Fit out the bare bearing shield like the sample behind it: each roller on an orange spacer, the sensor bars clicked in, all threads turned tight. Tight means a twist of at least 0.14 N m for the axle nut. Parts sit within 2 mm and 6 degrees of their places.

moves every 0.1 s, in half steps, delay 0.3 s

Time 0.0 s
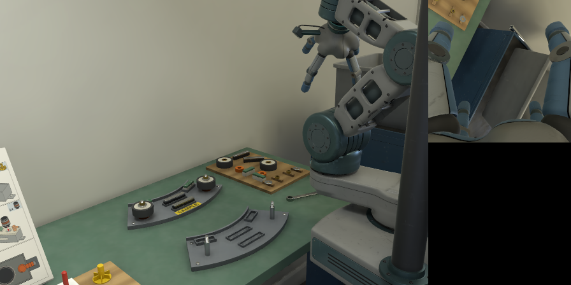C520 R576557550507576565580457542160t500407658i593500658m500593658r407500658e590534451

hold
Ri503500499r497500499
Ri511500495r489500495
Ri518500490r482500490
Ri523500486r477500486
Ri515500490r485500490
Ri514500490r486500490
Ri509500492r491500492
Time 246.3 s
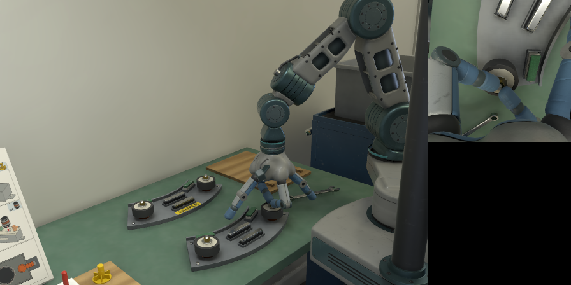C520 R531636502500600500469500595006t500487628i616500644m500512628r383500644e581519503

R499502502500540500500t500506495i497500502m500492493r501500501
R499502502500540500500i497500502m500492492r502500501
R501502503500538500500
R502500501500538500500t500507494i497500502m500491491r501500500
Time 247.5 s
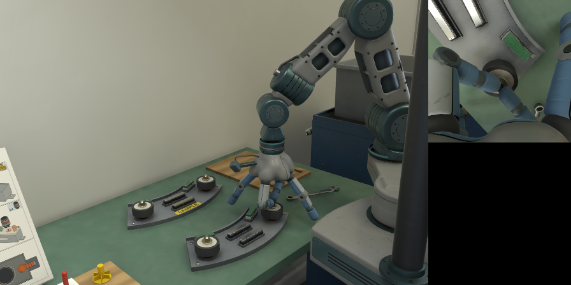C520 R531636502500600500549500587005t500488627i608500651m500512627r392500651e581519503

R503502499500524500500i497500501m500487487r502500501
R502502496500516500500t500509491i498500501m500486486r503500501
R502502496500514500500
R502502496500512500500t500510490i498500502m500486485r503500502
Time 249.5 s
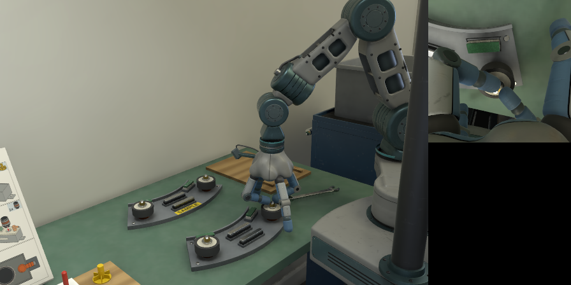C520 R531636504500600500597500525005t500488627i598500656m500512627r401500656e583520503

hold
hold
hold
R500500500500500500500
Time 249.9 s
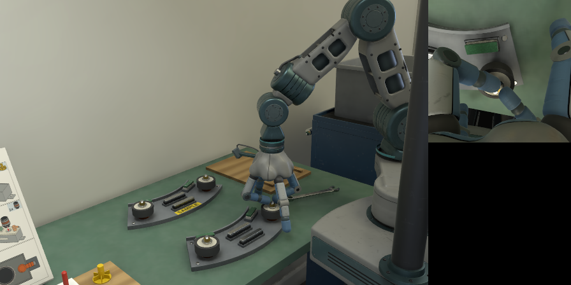C520 R531636504500600499597500525005t500488627i598500656m500512627r401500656e583521503

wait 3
Rt500508492i499500500m500487487r501500500
Rt500503497i499500500m500495495
Rt500499500i501500500m500501500r499500500
Rt500497500i501500500m500503500r499500500
Rt500496500m500504500
Ri507500496r493500496
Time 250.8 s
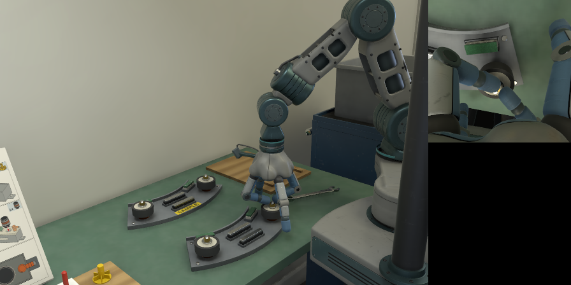C520 R531636504500600500597500525005t500488627i598500656m500512627r401500656e583521503

R500500500500494500500i515500491r486500492
R501500494502454501500i520500487r482500488
R501500489502408501500i516500489r483500488
R500500491501384498500i512500491r488500490
R499500497501380498500i507500494r494500495
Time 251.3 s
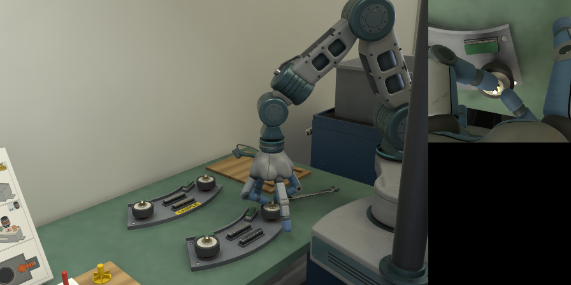C520 R531636504500600500595500530013t500484627i607500651m500516627r392500651e583520503

R500500500500378500500i505500496r496500496
R500500500500378500500r497500497
R500500500500378500500
R500500500500384500500i501500499
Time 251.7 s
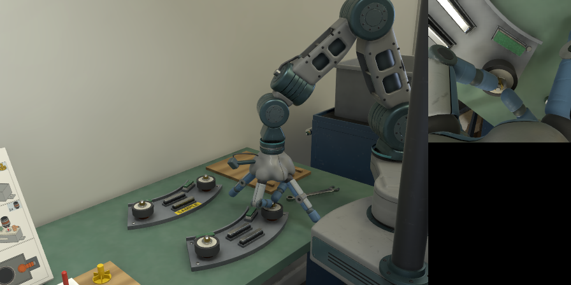C520 R531636502500600501542500591013t500484627i622500640m500516627r379500641e582519503

R500500500500424500500
R500500500501470498500
hold
hold
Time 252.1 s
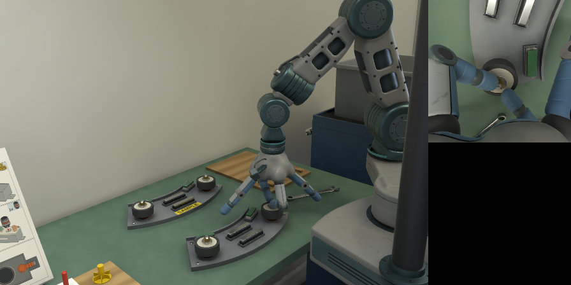C520 R531636502499600500460500592013t500484627i624500638m500516627r376500638e581519504

hold
Rt500505500m500495500
hold
Rm500495500
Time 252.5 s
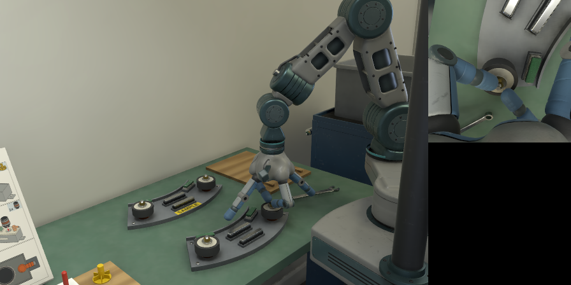C520 R531636502500600500455500589013t500484627i624500638m500516627r376500638e581519503

Rt500498500m500495500
Rt500502499m500498499
Rt500506495i498500502m500493493r504500504
Rt500511491i494500505m500488487r507500506
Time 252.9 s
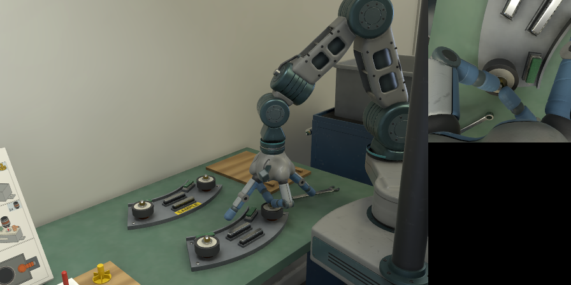C520 R531636502500600500455500589006t500487628i624500638m500511628r376500638e581519503

Rt500512489i493500506m500485483
Ri493500506r507500505
Ri493500505r507500505
R499502502500508500500i493500505r507500505
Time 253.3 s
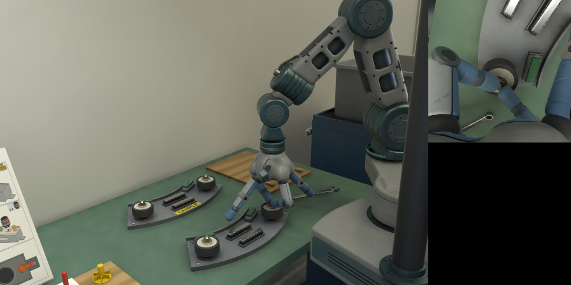C520 R531636502500600500455500589005t500487628i619500642m500511628r381500643e581519503

R499502502500522500500i493500505r507500505
R499502502499534502500i493500505r507500505
R499502502499538502500i493500505r507500504
R499502502500534500500r507500504
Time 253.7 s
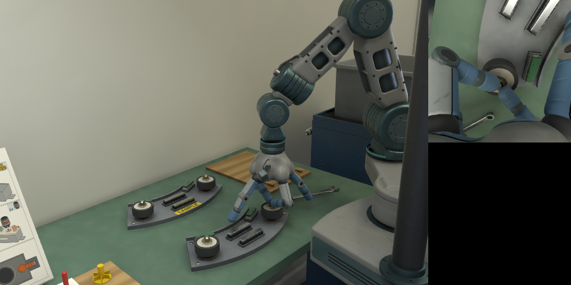C520 R531636502500600500461500592005t500487628i611500648m500511628r389500648e581519503

R499502502500526500500i498500501r507500504
R499502502500518500500i502500498r507500504
R499502502500516500500
R499502502500516500500i499500501m500484482r503500501
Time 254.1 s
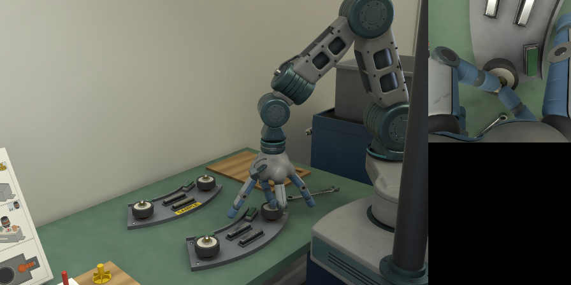C520 R531636502500600500482500598006t500487628i605500653m500511628r397500653e581519503

R499502502500514500500i494500503
R499502502500514500500
R499502502500514500500i499500500r501500500
R499502502500514500500i498500501
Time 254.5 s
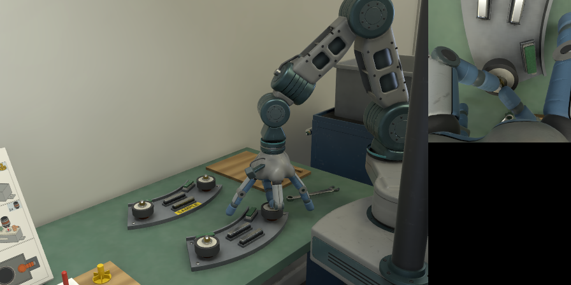C520 R531636502500600500491500600006t500487628i605500653m500511628r402500656e581519503

R499502502500514500500i496500502
R499502502500516500500
R499502502500516500500e504506497
R499502502500518500500
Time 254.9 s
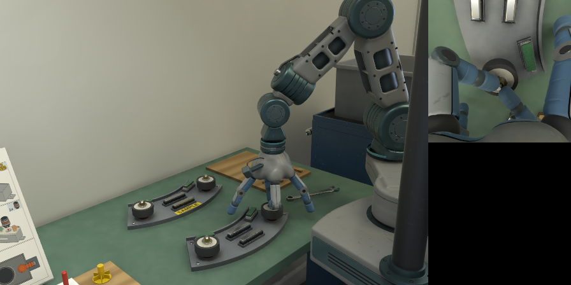C520 R531636502500600500500500600006t500487628i601500654m500512628r403500656e581519503

R499502502500528500500
R499502502500536500500
R499502502500538500500
R502502501500538500500
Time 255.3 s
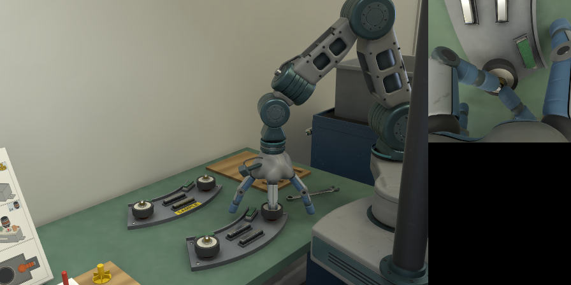C520 R531636502500600501514499599006t500487628i598500656m500512628r403500656e582520503

R502502501500538500500
R502502501500538500500
R500502500500538500500
R500500500500538500500
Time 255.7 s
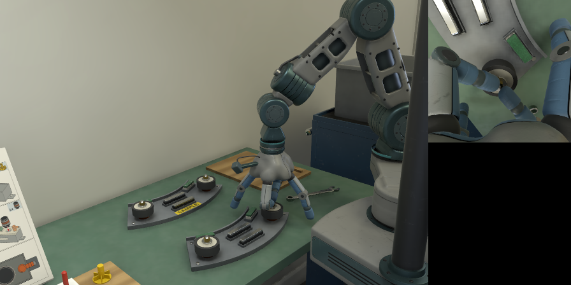C520 R531636502500600501541499591005t500487628i598500656m500511628r403500656e582520503

R500500500499538502500
R500500500499538502500
R500502500500538500500
R500500500500488500500
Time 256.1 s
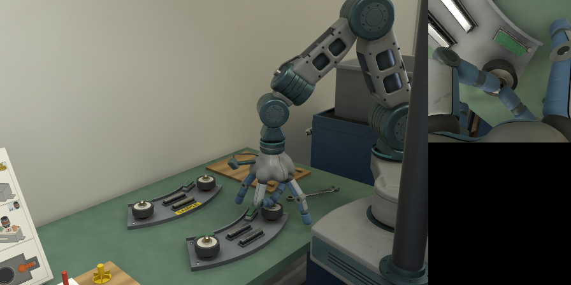C520 R531636502500600501564500577005t500488627i598500656m500511628r403500656e582520503

hold
hold
hold
hold
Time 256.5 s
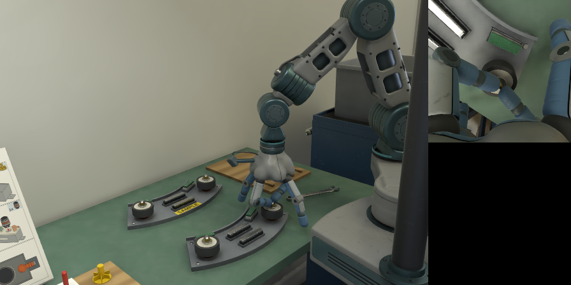C520 R531636502499600500565500576005t500488628i598500656m500511628r403500656e582520503

Rt500506495m500490490
R503498499t500501499m500499499
Rt500498500m500502500
Rt500496500m500504500
Rt500490500i506500497m500510500r494500497
Rt500492500i515500491r483500491
Rt500495500i520500487r483500491
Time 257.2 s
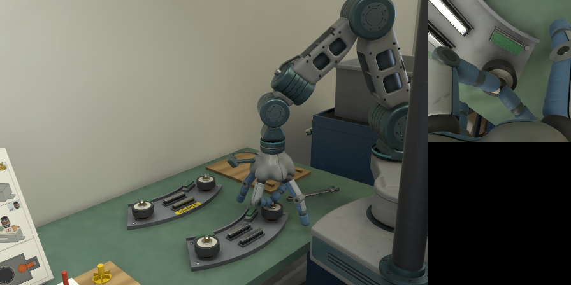C520 R531636502499600501565500576008t500486627i598500656m500513628r403500656e582520503

Rt500499500i517500488r486500491
R498488499t500490501i512500491m500511500r488500491
R498466499t500484513i508500494m500517514r491500492
R498442504503500504500i505500496m500515513r492500493
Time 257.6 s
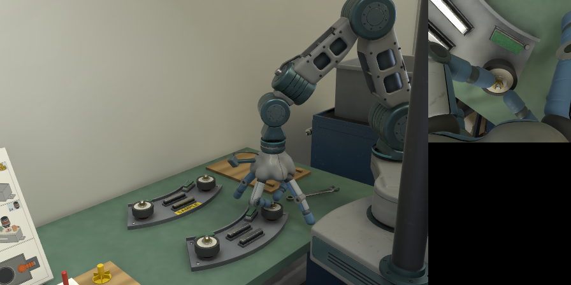C520 R531636502499600501565500576024t500478628i615500645m500521628r387500647e583520503

R499422511509500512500m500511512
R495416518515500519500t500496504i501500499
R493426526517500523500
R484428542516500520500t500499502
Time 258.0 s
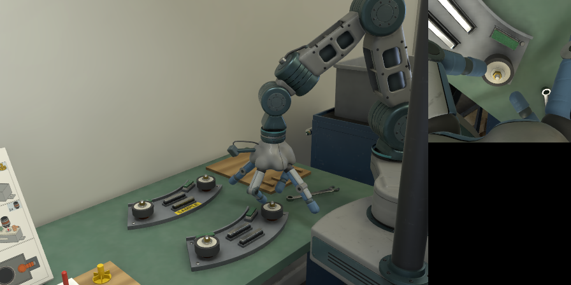C520 R530625503495600503565501576055t500463640i623500639m500537640r377500639e592517503

R476418560511500513500
R470410575510500508500
R467412582511500506500
R469424579509500505500
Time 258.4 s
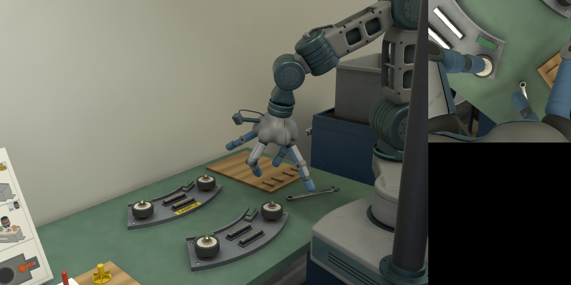C520 R527608512481597514565502576060t500461642i624500638m500539642r376500638e605515503

R472440572507502504500
R477460558508502502500
R481478542508500502500
R488490526505500503500
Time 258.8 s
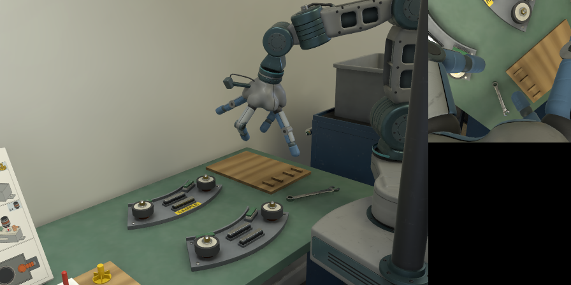C520 R521591529477596519565500576060t500461643i624500638m500539642r376500638e605515504

R496498511
hold
hold
hold
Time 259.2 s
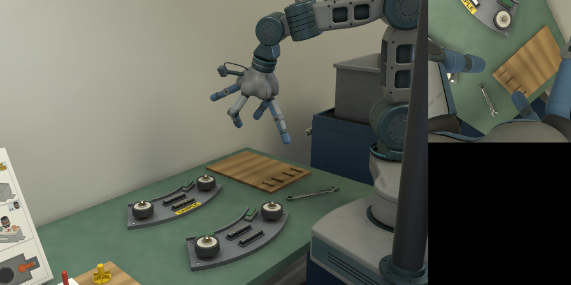C520 R518588535476595522565499576060t500461643i624500638m500539642r376500638e602515504

hold
hold
hold
hold
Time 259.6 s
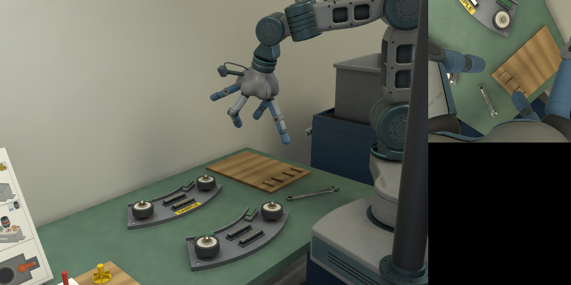C520 R518588535476595522565499576060t500461643i624500638m500539642r376500638e602515504

hold
hold
hold
hold
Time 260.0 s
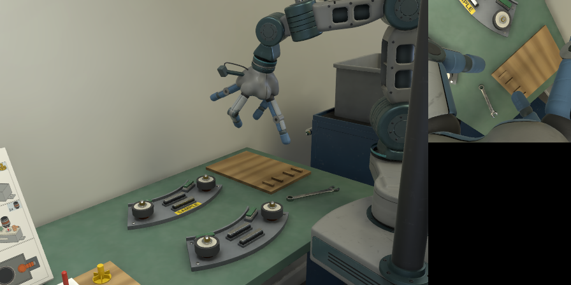C520 R518588535476595522565499576060t500461643i624500638m500539642r376500638e602515504

done
